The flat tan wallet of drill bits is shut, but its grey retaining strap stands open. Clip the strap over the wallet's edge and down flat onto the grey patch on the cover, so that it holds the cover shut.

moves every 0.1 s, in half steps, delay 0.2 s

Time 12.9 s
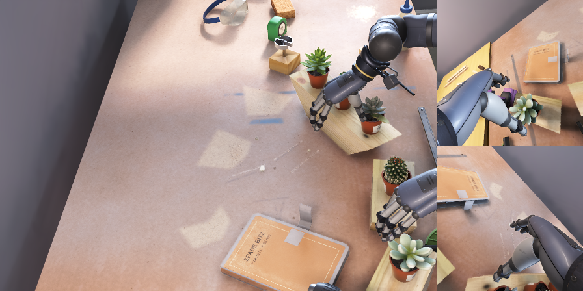C542 R546735511500600500400500490096t515488623i521606624m504606625r487607622l472604602e593721583 L562714414500600500600500510096t515512623i521394624m504394625r487393622l472396602e635703364

hold
R500496500 L500496500
R500484500e500484500 L500484500e500484500
R500468500e500468500 L500468500e500468500
R502454499e500458500 L501454502e500458500
R503446501e499452498 L503446501e497454502
R501446502e499450498 L501446502e498452501
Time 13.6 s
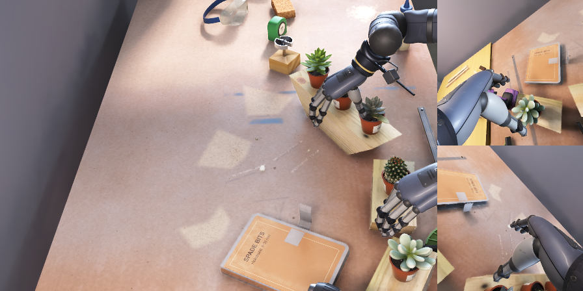C542 R546729511500600500400500490096t515488623i521606624m504606625r487607622l472604602e592715583 L562708414500600500600500510096t515512623i521394624m504394625r487393622l472396602e635698364

R500452500e500452500 L500452500e500452500
R500456500e500454500 L500456500e502454499
R500458500e500456500 L500458500e502456499
R500458500e500458500 L500458500e500458500
R500460500e500460500 L500458500e500460500
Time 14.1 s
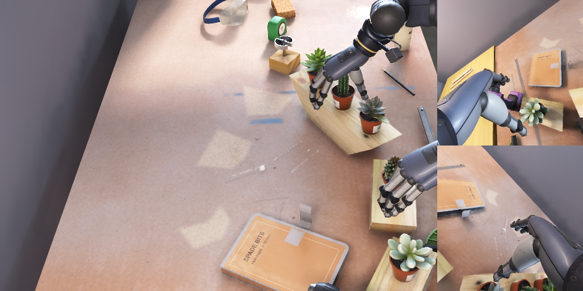C542 R546715511500600500400500490096t515488623i521606624m504606625r487607622l472604602e592702583 L562695414500600500600500510096t515512623i521394624m504394625r487393622l472396602e635685364

R500464500e501462502 L500464500e502462499
R500474500e502468503 L500474500e505466497
hold
hold
hold
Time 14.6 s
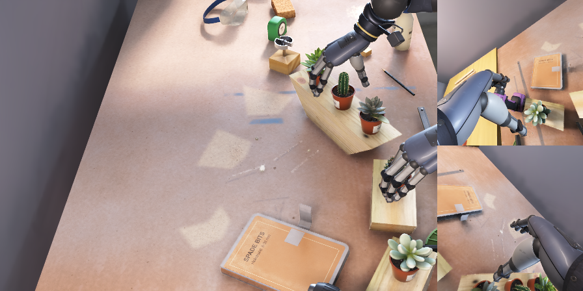C542 R546707511500600500400500490096t515488623i521606624m504606625r487607622l472604602e593693583 L562687414500600500600500510096t515512623i521394624m504394625r487393622l472396602e635676364

hold
hold
R499500487501498497500
R494504468502496496500
R487518447503492493500
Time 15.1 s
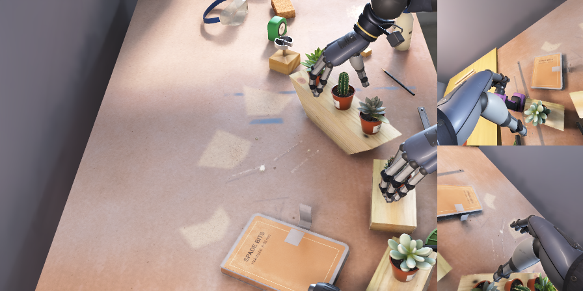C542 R545708510501600500401501490096t515488623i521606624m504606625r487607622l472604602e592693582 L562687414500600500600500510096t515512623i521394624m504394625r487393622l472396602e635676364

R482532431501490490500
R478548426502488489500
R479562430502488489500
R481572438502488489500
R484578446502486489500e498532449
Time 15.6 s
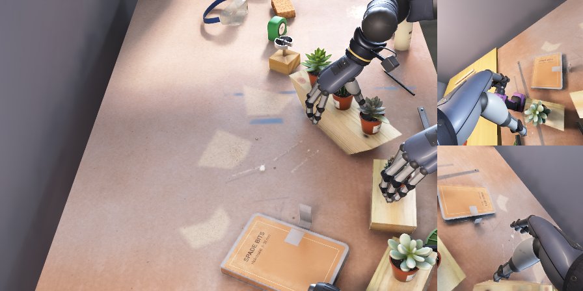C542 R541718493510599503402510481096t515488623i521606624m504606625r487607622l472604602e587695568 L561687413500600500600500510096t515512623i521394624m504394625r487393622l472396602e635676364

R487584454502486489500e503538453
R487588461501488487500
R489584472502490489500
R491576479502490492500
R495558489501492494500
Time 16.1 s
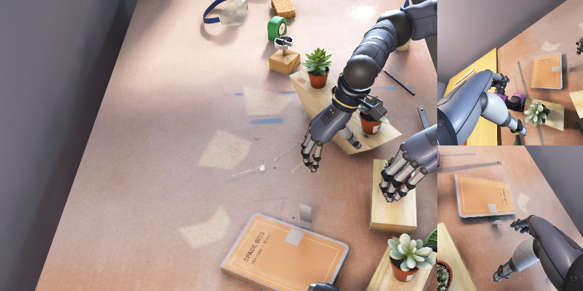C542 R537740481521597508407523470096t515488623i521606624m504606625r487607622l472604602e587703555 L562687414500600500600500510096t515512623i521394624m504394625r487393622l472396602e635676364

R498538497500496496500
R499516498499498498500
R500504500
hold
hold
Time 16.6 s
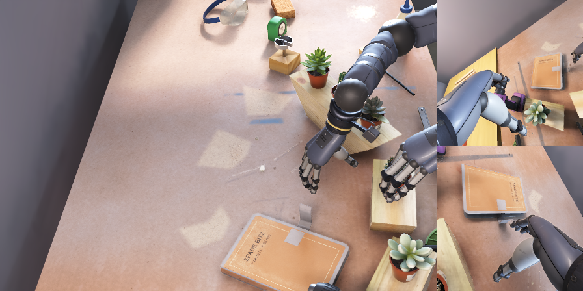C542 R537749480524597509410526466096t515488623i521606624m504606625r487607622l472604602e588706553 L562687414500600500600500510096t515512623i521394624m504394625r487393622l472396602e635676364

R497518499
R496536498
R497546495
R495544492
R490534480
R483522470
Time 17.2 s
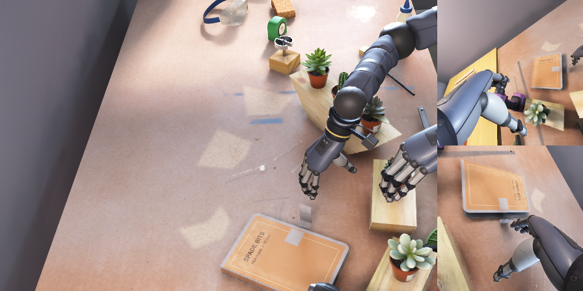C542 R536757479524597509410526466096t515488623i521606624m504606625r487607622l472604602e589709551 L562687414500600500600500510096t515512623i521394624m504394625r487393622l472396602e635676364

R477506460
R472496454
R473498451
R474504452
R477512458
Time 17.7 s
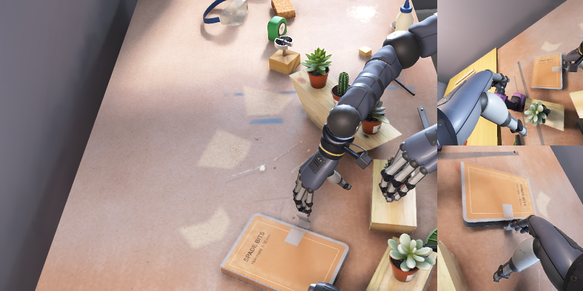C542 R530761469525597509410526466096t515488623i521606624m504606625r487607622l472604602e589706536 L562687414500600500600500510096t515512623i521394624m504394625r487393622l472396602e635675364

R480518465e508474438
R485522476e506476451
R489520486e507486460
R495520492e507494470
R498518497
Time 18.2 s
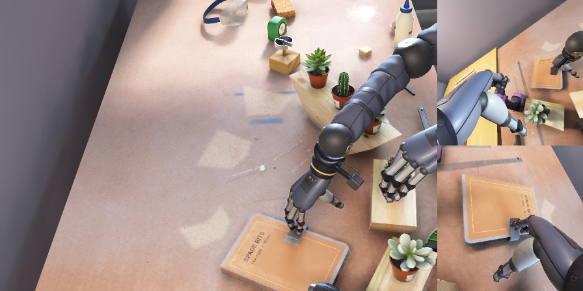C542 R524765460525597509410526466096t515488623i521606624m504606625r487607622l472604602e591701520 L562687413500600500600500510096t515512623i521394624m504394625r487393622l472396602e635676364

R500516500
Rm501504500
Rm501505500
Rm501506500
R504510502m501508500
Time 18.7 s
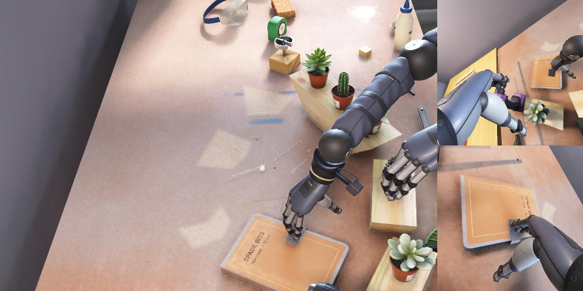C542 R523766459522597508409524466096t515488623i521606624m503602625r487607622l472604602e591700518 L562686414500600500600500510096t515512623i521394624m504394625r487393622l472396602e635676364

R504494502m502509500
R504474502m502509500e488478515
R505442504m501504500
R512418507m499498500
R520410513m499496500
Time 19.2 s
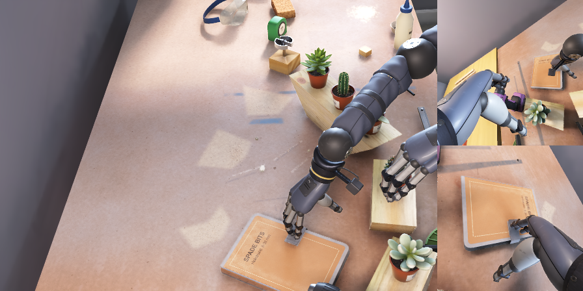C542 R524763459523597509409525466096t515488623i521606624m505610625r487607622l472604602e589696522 L561687413500600500600500510096t515512623i521394624m504394625r487393622l472396602e635676364

R525414517
R525434517e484458546
R520458513e490464535
R513482509e494486516
Re499498506
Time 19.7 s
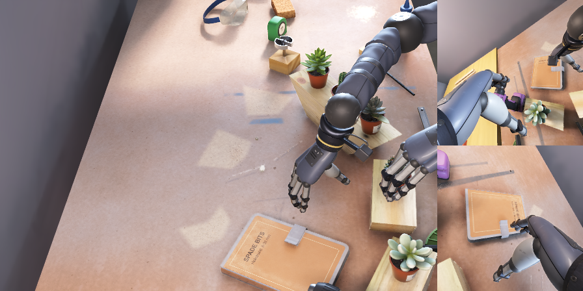C542 R529742462523597509409525466096t515488623i521606624m504607625r487607622l472604602e584686535 L562687414500600500600500510096t515512623i521394624m504394625r487393622l472396602e635676364

hold
hold
hold
hold
hold
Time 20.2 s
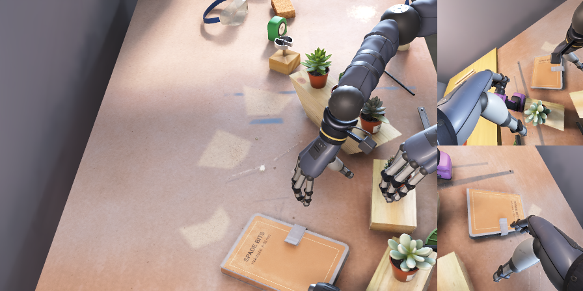C542 R530741463524597509409526466096t515488623i521606624m504607625r487607622l472604602e584686536 L562687414500600500600500510096t515512623i521394624m504394625r487393622l472396602e635676364

hold
hold
hold
hold
hold
